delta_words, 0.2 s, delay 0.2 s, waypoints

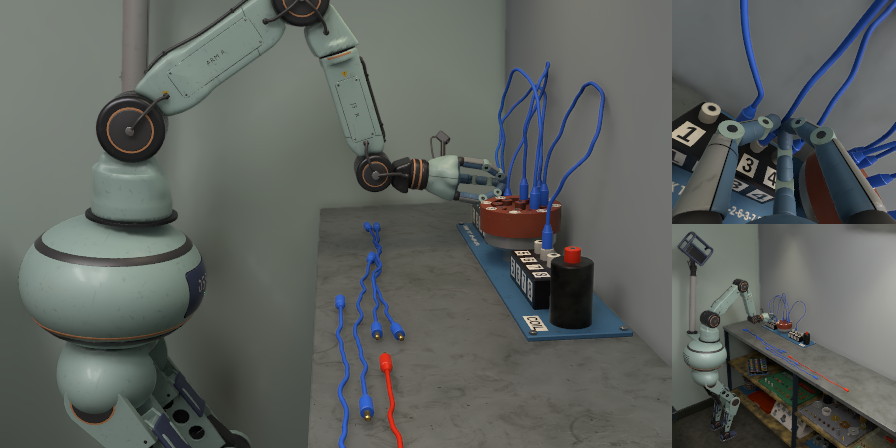R 306 315 1465, 99 16 5, 8 -15 -99, 0, tips 0 -13 146, 2 3 146, -6 5 143. Base. Camera 432, -1 25 97, 100 5 0

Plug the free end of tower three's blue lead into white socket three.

R right 1 down 1 near 1 tipleft 3 open 45t500533475i462477455m532480467 B500500500
